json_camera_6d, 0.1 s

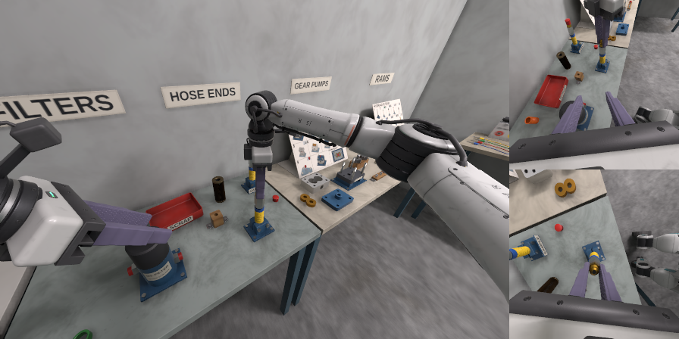R 16 70 535, 0 84 54, 4 54 -84, 23. L -193 109 319, 33 39 86, 84 30 -46, 56. Base. Camera 1328, 0 -84 -54
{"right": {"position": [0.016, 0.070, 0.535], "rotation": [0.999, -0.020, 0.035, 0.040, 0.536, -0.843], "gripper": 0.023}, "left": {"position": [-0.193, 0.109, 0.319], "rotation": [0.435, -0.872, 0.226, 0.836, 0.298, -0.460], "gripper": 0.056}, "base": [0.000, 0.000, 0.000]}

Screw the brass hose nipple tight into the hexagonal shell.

{"right": {"position": [0.017, 0.069, 0.535], "rotation": [0.999, -0.025, 0.042, 0.049, 0.536, -0.843], "gripper": 0.037}, "left": {"position": [-0.192, 0.109, 0.319], "rotation": [0.435, -0.871, 0.226, 0.836, 0.298, -0.460], "gripper": 0.056}, "base": [0.000, 0.000, 0.000]}
